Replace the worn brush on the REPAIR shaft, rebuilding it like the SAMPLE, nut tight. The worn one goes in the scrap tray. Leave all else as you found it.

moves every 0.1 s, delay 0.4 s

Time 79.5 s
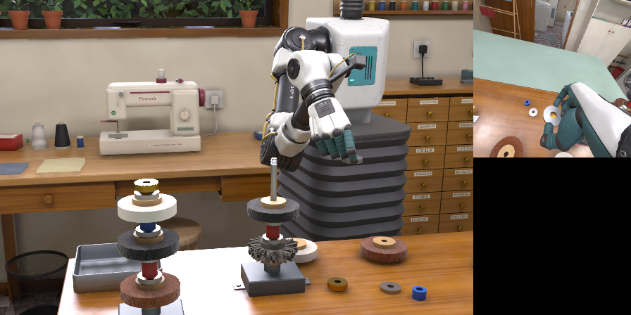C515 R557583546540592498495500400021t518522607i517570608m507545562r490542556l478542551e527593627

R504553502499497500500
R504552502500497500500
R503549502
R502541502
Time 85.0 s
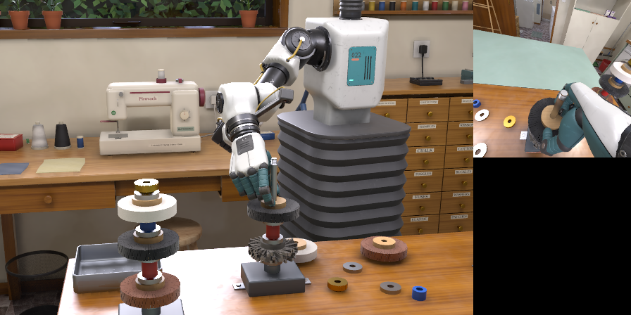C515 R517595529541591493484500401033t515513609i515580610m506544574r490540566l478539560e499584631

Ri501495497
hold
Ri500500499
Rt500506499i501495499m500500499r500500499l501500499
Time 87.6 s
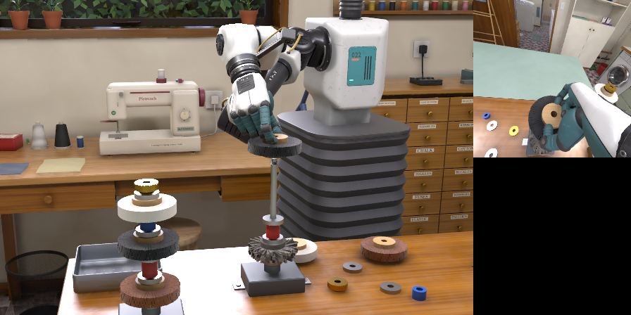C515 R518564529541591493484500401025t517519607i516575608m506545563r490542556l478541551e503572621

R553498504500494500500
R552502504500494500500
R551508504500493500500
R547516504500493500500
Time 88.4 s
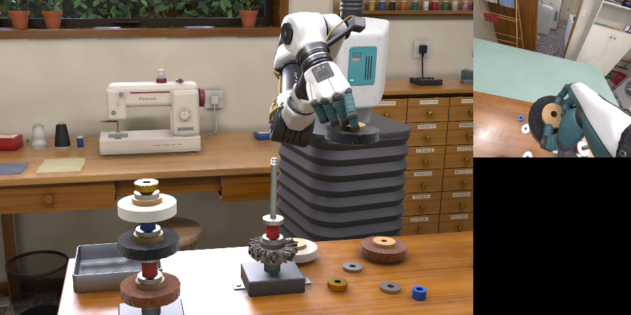C515 R556561532541591500499500400025t517519607i516575608m506545563r489542556l478541551e532574612

R528542503500494500500
R527542502500495500500
R528542502500495500500
R528541503500495500500
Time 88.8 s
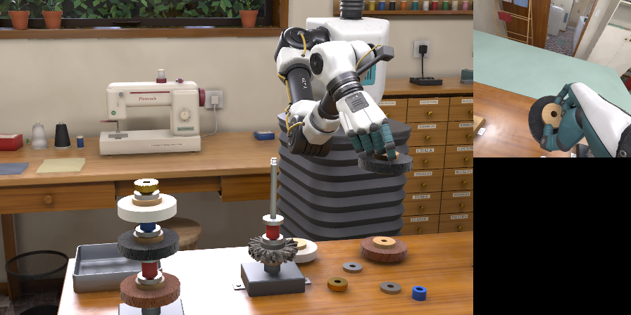C515 R572576533540591503508500400025t517519607i516575608m506545563r489542556l478541551e543582617

R528542503499495500500
R528542503499495500500
R527541503500495500500
R523542502500496500500
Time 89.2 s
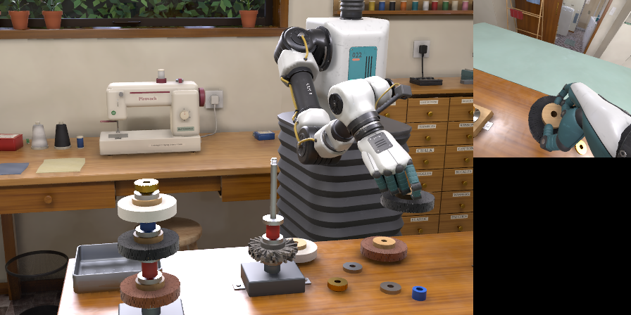C515 R583596533540591507516501401025t517519607i516575608m506545563r489542556l478541551e550589623

R516540502t500515495r500501500
R508534502499499500500
R503527502
R501519502
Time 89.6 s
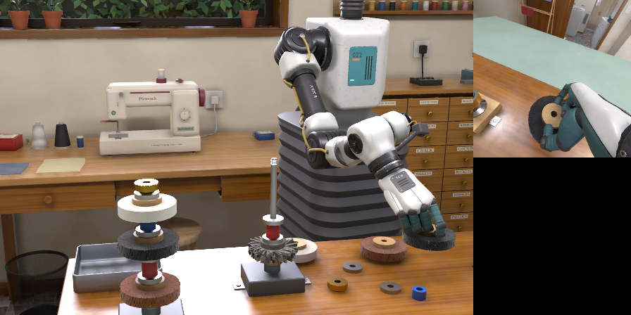C515 R595615534539591510524500403025t517519607i516575608m506545563r489542556l478541551e557593628

R500511501
R500503501500500500500
hold
R501497501
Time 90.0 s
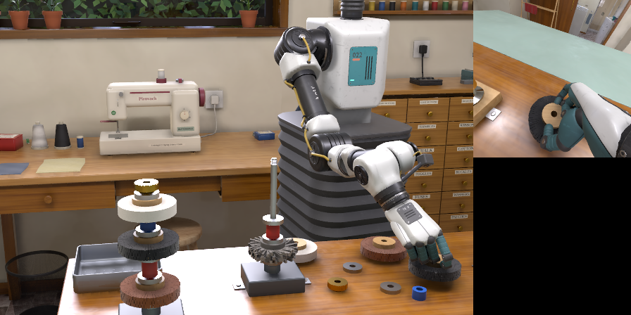C515 R598630534539591510525500403025t517519607i516575608m506545563r490543556l478541551e558595631

hold
R501498501t500512496i502488496
Rt500504499i501496499
Rt499499500i500501500
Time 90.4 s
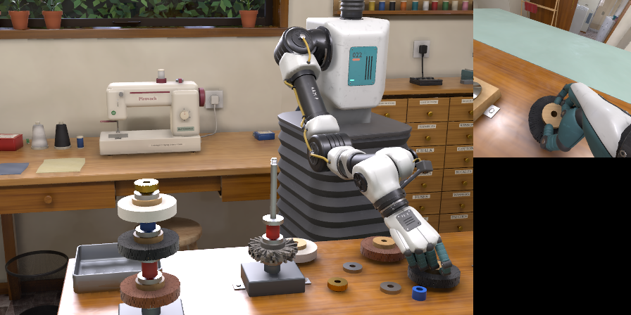C515 R598632534539591510525500403025t517519607i516575608m506545563r490543556l478541551e558596632

Rt499497501i499503500
Rt500495503i499504502
Rt500496503
hold
Rt499497502
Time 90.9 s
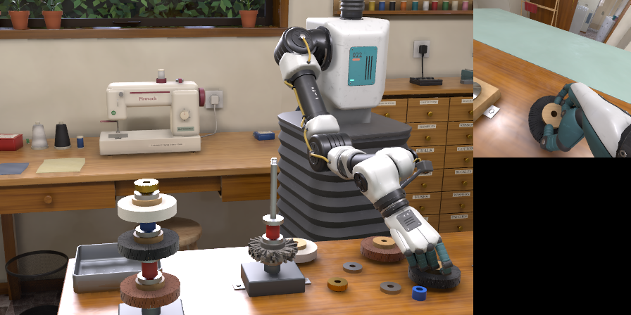C515 R598632534539591510525500403026t516519607i516576608m506545563r490543556l478541551e558596631

R500498502i500500501
R500488502
R500475502t499500499i500499499m500499512r500497510l501498509
R497462501t500504499i501496499m500499511r500497509l501498508
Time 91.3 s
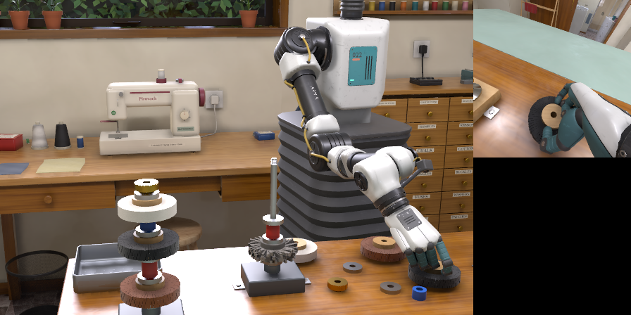C515 R598631534539591510525500403032t516515609i515580610m506545563r490543556l478541551e558595631

R492456501500502500500t500509498i501491498m500500506r500499505l501499504
R482453500500504500500t500501500i500498500m500500502r500500502l500500502
R473453500500505500500t500504499i500496498m500500499r500500499l500500499
R469453500500506500500t501497498i500504499m500500502r500500502l500500502
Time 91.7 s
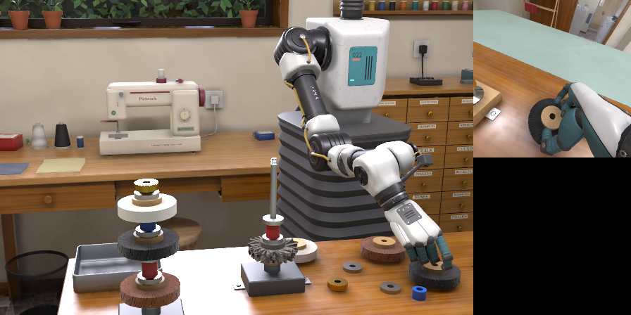C515 R598627534539591510525500403033t515513611i515580610m506544565r490542558l478540553e558595631

R468454500500506500500
R469454500500506500500
R469454499501506500500
R468454499501506500500
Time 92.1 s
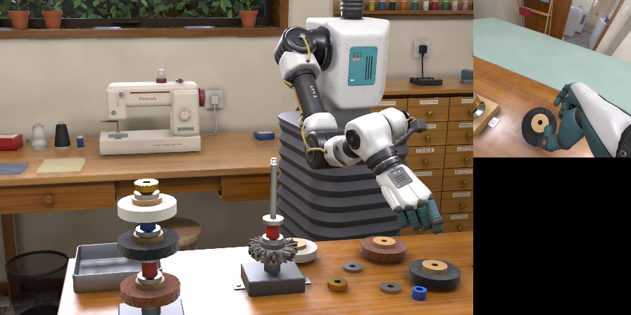C515 R591608534540591508520500402025t515518609i516574609m506543573r490540565l479539559e555593628

R467455500500506500500
R464458500500506500500
R460463499500506500500
R454471499500506500500
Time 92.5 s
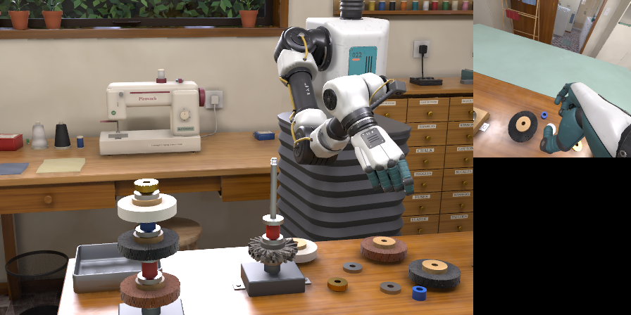C515 R577589533541591504511500401029t516516607i516578608m506544574r490541566l479539560e547589622

R450479499500507500500
R448487499500507500500
R447494499500506500500
R446498499500506500500
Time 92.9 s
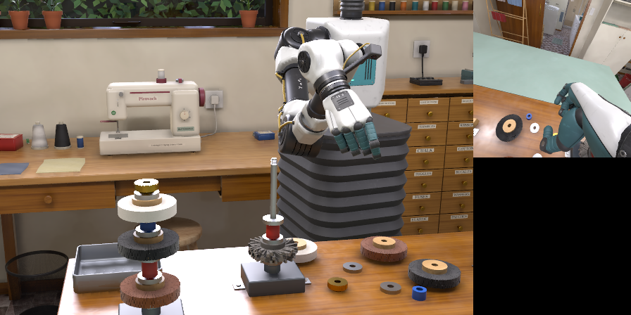C515 R561572532541591501502500400029t516516607i516578608m506544574r490541566l479539560e536581616

R448501498500506500500
R456510499500505501500
R467520500499504501500
R482530501
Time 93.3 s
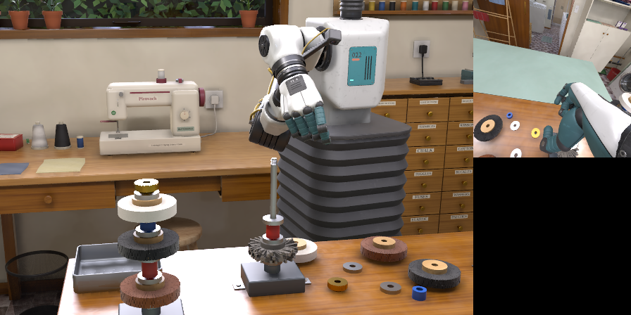C515 R538566531541591497492500400029t516516607i516578608m506544574r490541566l479539560e518576617

R495536501500501500500
R501539501
R502539501
R501539501
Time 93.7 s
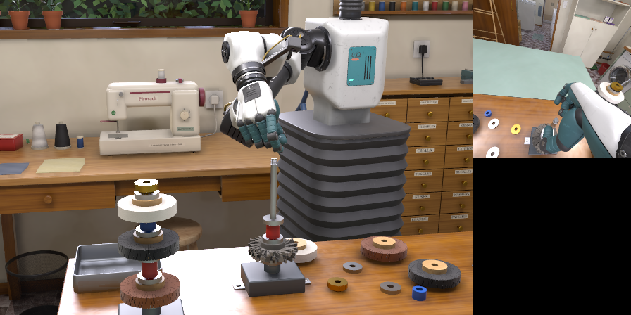C515 R519571529540591494484500401029t516516607i516578608m506544574r490541566l479539560e503575622

R501537502
R500531502
R501524501
R501516501
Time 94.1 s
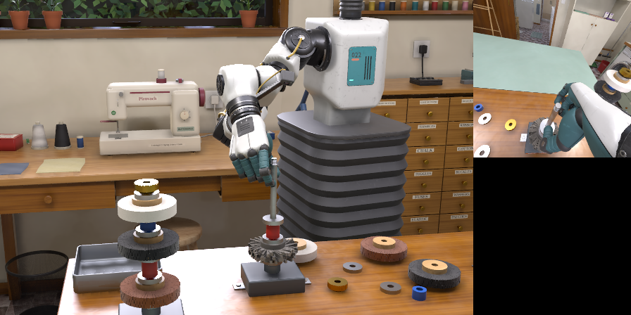C515 R518588529540591494484500401029t516516607i516578608m506544574r490541566l479539560e500581629

R501511502
hold
R501500501
hold
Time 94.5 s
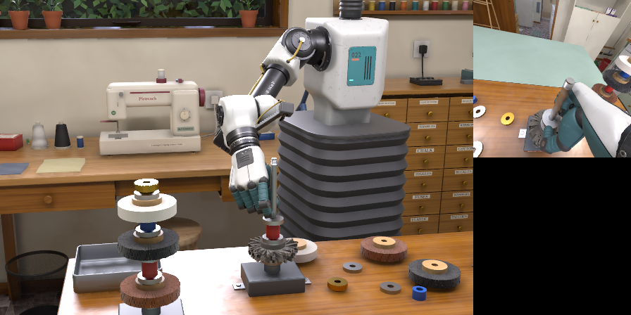C515 R517602529540591494484500401029t516516607i516578608m506544574r490541566l479539560e500586633

Rt500506499i500495500
hold
Ri500495500
Rt500499500i501495500
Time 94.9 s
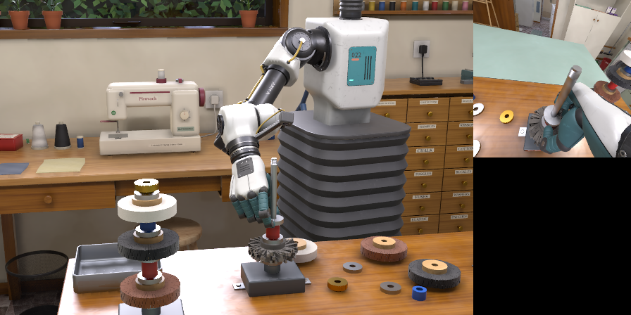C515 R517606529540591493483500401029t516516607i516578608m506544574r490541566l479539560e500588634

Rt500497500i501497500
Rt500502499i501496498m500500499r500500499l500500499
Rt501509498i501493497m500500497r500500497l501500497
Rt501513497i502489495
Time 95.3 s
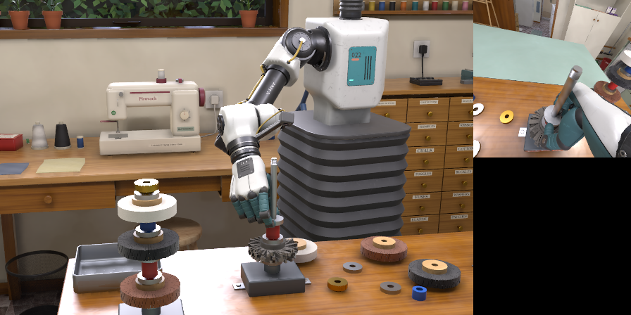C515 R518606529540591493484500401022t516521606i516573608m506544574r490541566l479539560e500588634

Rt501511497m500500497r500500497l501500497
Rt501513496i502487495m500500497r500500497l501500497
Rm500500497
Rm500500497r500500497l500500498
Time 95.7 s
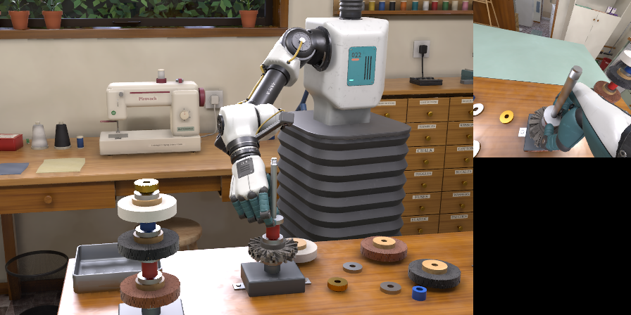C515 R518606529540591493484500401021t516521606i517570607m506544573r490541565l479539559e500588634

Rm500500497l500500498
R501492502m500500497r500501497l500500498
R501482502
R500473501m500500497r500501498l500501498
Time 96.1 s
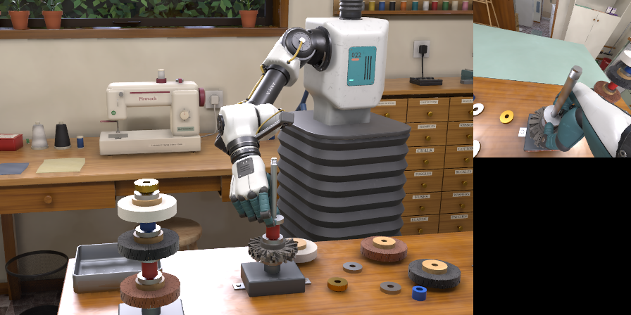C515 R518606529540591493484500401020t517521606i517571607m506544569r490540561l479539555e500588634

R500467501
R501464501
R501464501t500512496m500501499r500501499l500501499
R501464501
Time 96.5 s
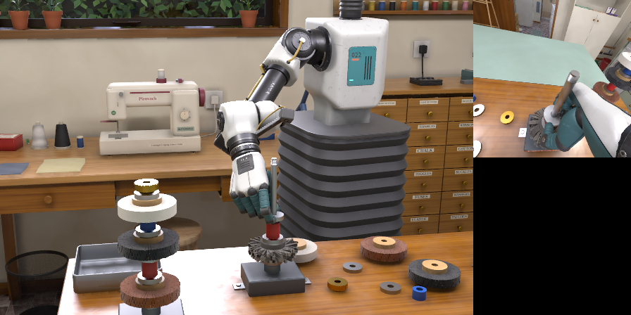C515 R518603529540591493484500401020t517522607i517571608m506544565r490541558l479539553e500587633

R501464502
R501463502
R501463501
R506466499
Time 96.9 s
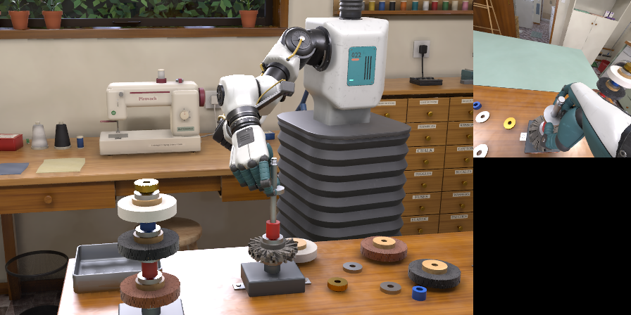C515 R517589529540591493483500401020t517522607i517571608m506544563r490542557l478541551e500582629

R516469495500501500500
R529477488500502500500
R541488482500502500500
R549496478500503500500
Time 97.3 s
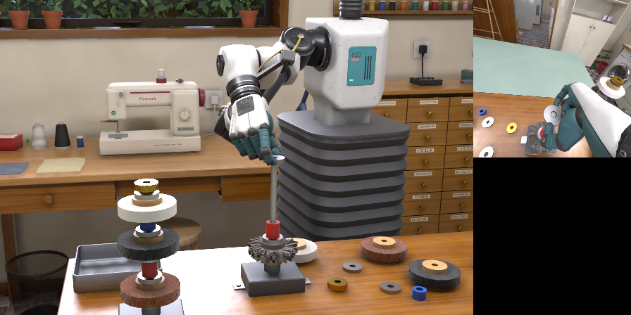C515 R517574529540591493483500401021t517522607i517571608m506545563r490542556l478541551e501576624

R551498478500504500500
R548504479499504501500
R545515481499504501500
R537529485499504500500
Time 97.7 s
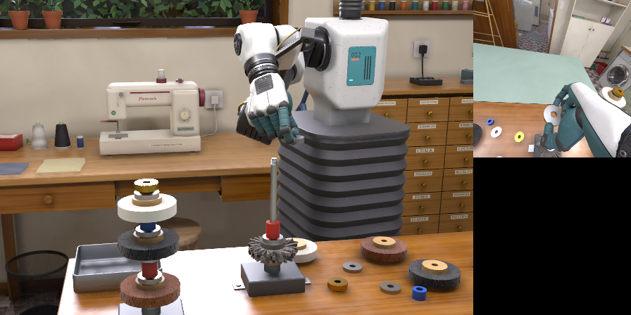C515 R528565524540591493481500402021t517522607i517571608m506545563r490542556l478541551e517572615

R525541490500504500500
R512549495500504500500
R505552499499504500500
R502554502499504500500
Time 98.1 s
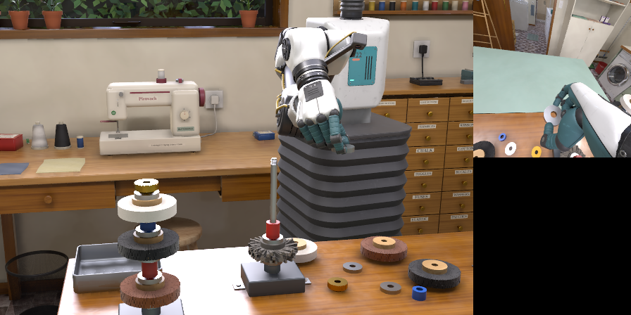C515 R549568514539591491476500403021t517522607i517571608m506545563r490542556l478541551e538569610

R501553502499503500500
R501553501500503500500
R502552501500503500500
R501553502500503500500
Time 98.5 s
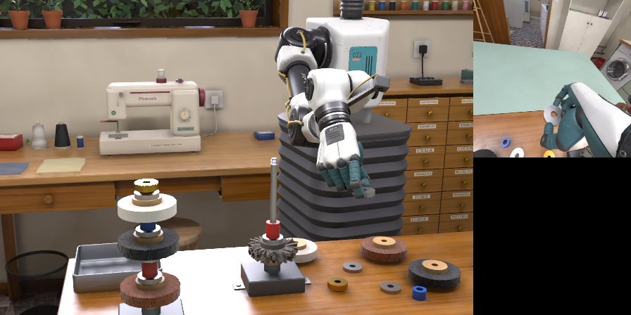C515 R556589511539591488471500404021t517522607i517571608m506545563r490542556l478541551e543577614

R501550502499503500500
R501545502
R501537502
R500527501500501500500
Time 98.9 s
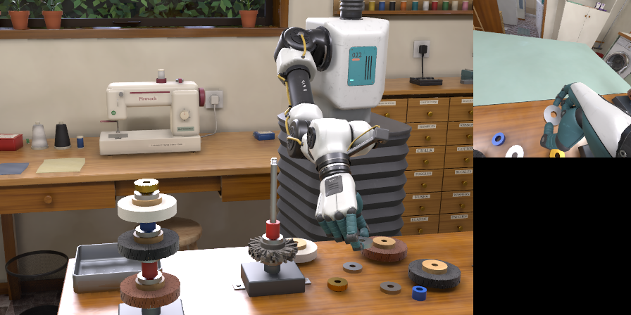C515 R556613511538591487466500406021t517522607i517571608m506545563r490542556l478541551e544586620

R500517501
R501507501t499512496r499501499l500501500
R501501502
hold
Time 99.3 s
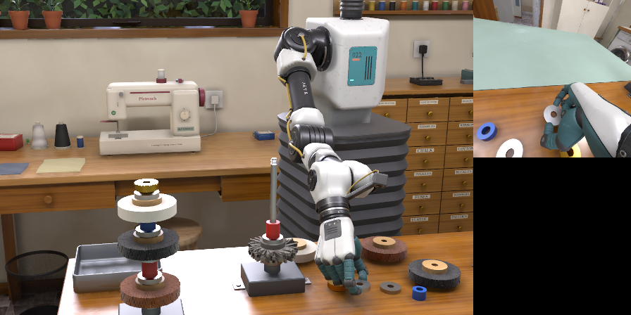C515 R556633511538591485464500407021t517522607i517571608m506545563r490542556l478541551e545589622

hold
hold
hold
Rt500509497i502489497
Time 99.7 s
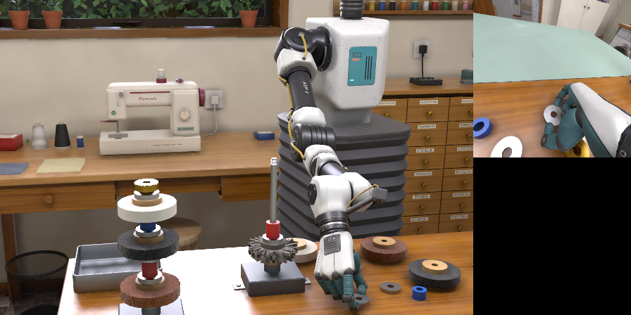C515 R556638511538591485463500407021t516522607i517571608m506545563r490543556l478542551e546588622

Rt500503499i501496499
Rt500499500i500501500
Rt500496500i499503499
Rt498495500i499505499
Rt498494501i499507500m500499505r500498504l501498503
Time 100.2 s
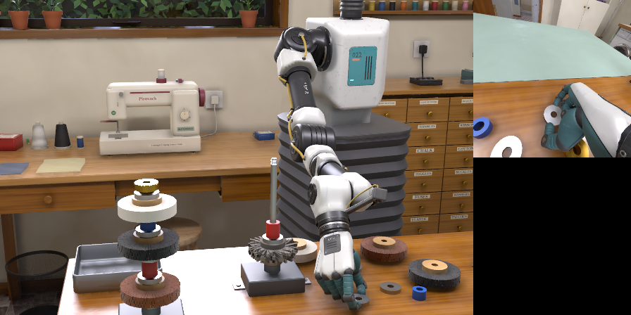C515 R556638511538591485463500407021t516522607i518571608m506545563r489543556l478542551e546588622

Rt500497500i499504500m500499506r500499504l501497505
Rt501499500m500500506r500498507l500499503
R500497501m500500506l501499505
R501486501m500500505r500500503
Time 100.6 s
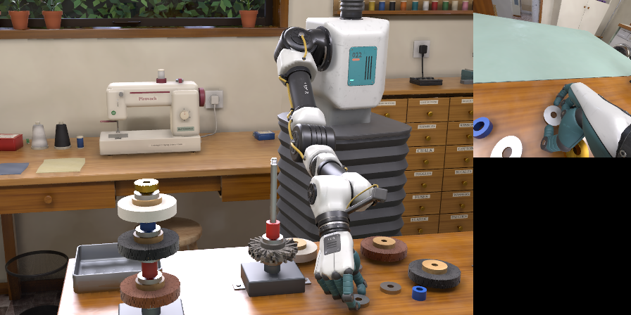C515 R556638511538591485463500407027t515517607i517575607m506545563r489543556l478542551e546588622

R501472501t501504499i501495500m500500504r500500504l501499504
R500460502t501505499m500500502
R500453502500499500500i501495500
R500448502500498500500t500501500i500499500
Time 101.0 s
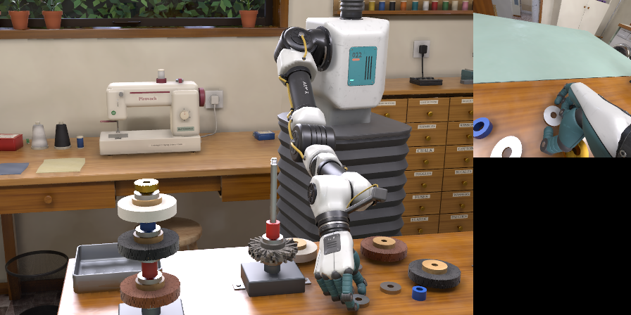C515 R556638511538591485463500407030t516515607i516578608m506544571r490540563l478539557e546588622

R500443501500497500500t500504499i500496498m500500499r500500498l500501499
R500442501500496500500t499500500i500498499m501500500r500500499l500501500
R500442501500496500500t500504499i501494498m500500498r500500498l500500499
R500443502500496500500t501501500i500500501m500500501r500500501l501500501
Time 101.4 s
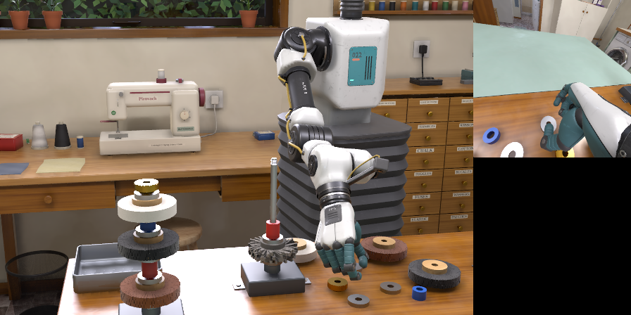C515 R556621511538591485464500407023t517520606i517573608m506544574r490540566l479539560e544588622

R499443502500496500500t501500501i500502502
R495443504500496500500
R490446506500496500500
R479453512500496500500
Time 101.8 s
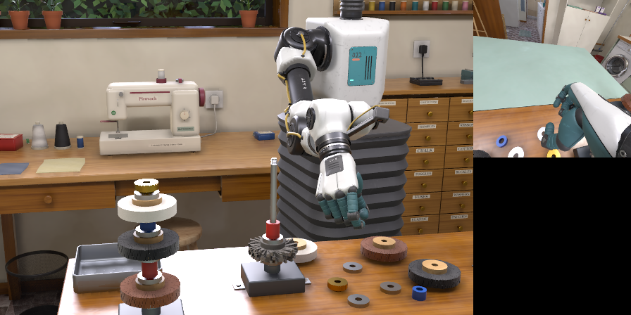C515 R556597511539591487469500405018t516523606i517568606m506544573r490540565l478539559e543582617

R466464518500496500500
R457478522500496500500
R452490524501496500500
R450497525501496500500
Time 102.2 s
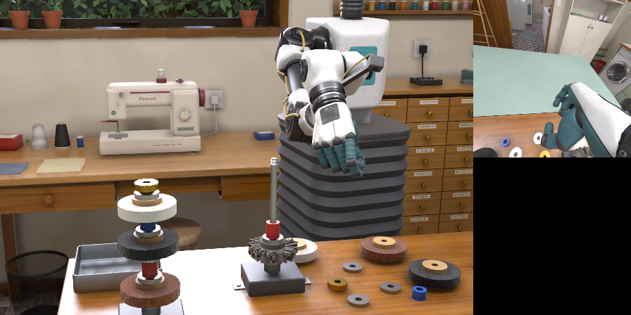C515 R553574512539591489474499403020t517522607i517571608m506544574r490540566l479539560e541573612

R452501525500497500500
R460510521500498500500
R469520517500498500500
R484531510
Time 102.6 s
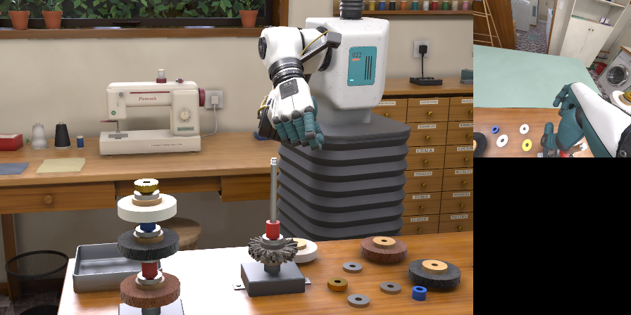C515 R534567521540591492480500402020t517522607i517571608m506544574r490540566l479539560e525572612

R496538504
R501541501
R501541500
R501541501
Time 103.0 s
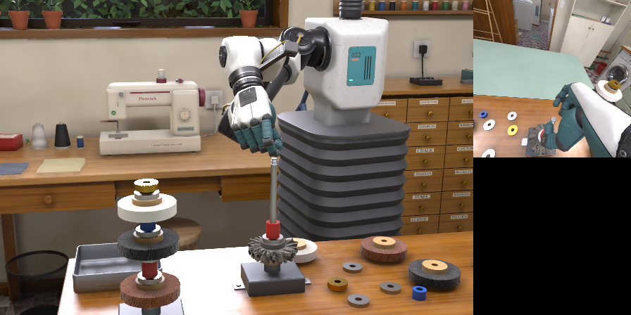C515 R517573529540592493483500401020t517522607i517571608m506544574r490540566l479539560e503575622

R501541502
R500535502
R500527501
R501519501
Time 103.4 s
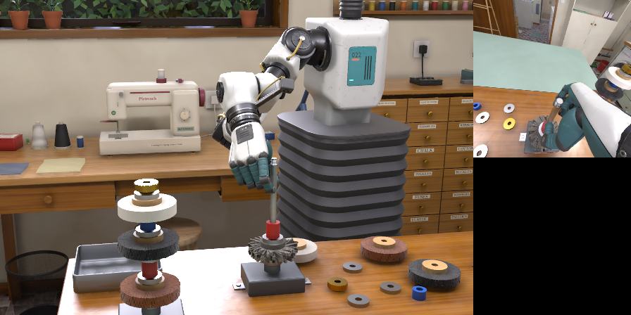C515 R517592529540591493483500401020t517522607i517571608m506544574r490540566l479539560e499582629

R502511501
R501504501
hold
hold
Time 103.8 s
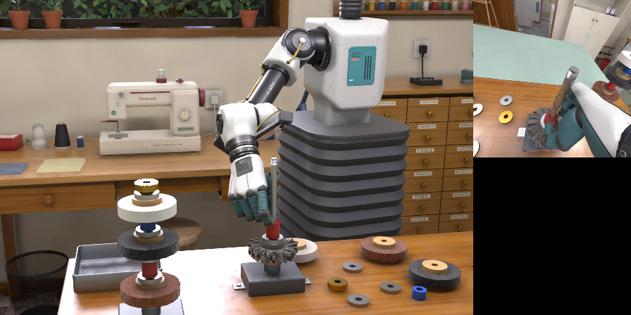C515 R517606529540591493483500401020t517522607i517571608m506544574r490540566l479539560e500587634

Rt500506500i500494500
Rt500507500i500498499
Rt500505498i500495498m500500498r500500498l500500499
Rt501507500i501495500m500500499r501500500l500499500
Rt500496500i500496501m500500501
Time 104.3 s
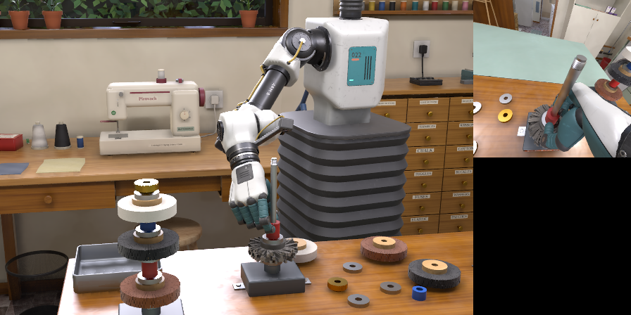C515 R517609529540591493483500401020t517522607i517571608m506544574r490540566l479539560e501589635

Rt500497500i500500501m500500501r500500501
Rt500503498i500496498m500500499r499500499l500501499
Rt501511496i502491495m500500497r499500497l501500497
Rt501513495i502488494m500500497r500500497l501500497
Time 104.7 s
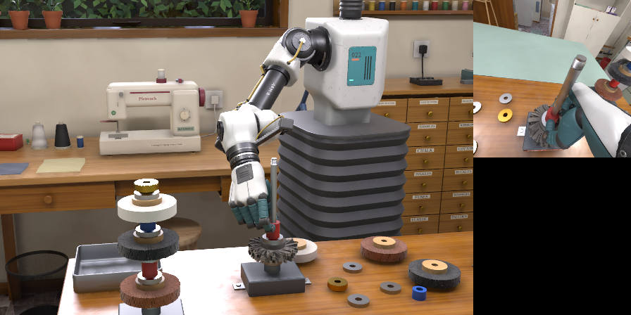C515 R517609529540591493483500401011t517528606i517566607m506544573r490540565l479539559e501589635

Rt501511496m500500497r500500497l501500497
Rt501512495i502488494m500500497r500500497l501500497
Rm500500497r500500497
Rm500500497r500500497l500500498
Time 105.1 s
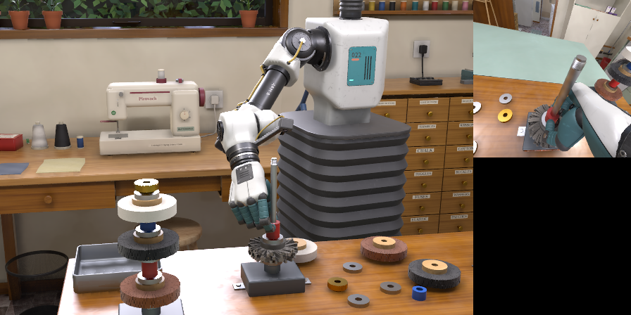C515 R517609529540591493483500401011t517528606i518564607m506544573r490540565l479539558e501589635

R501496502m500500497r500501497l500500498
R501488502
R500478501i502487494m500500497r500501498l500501498
R500469501
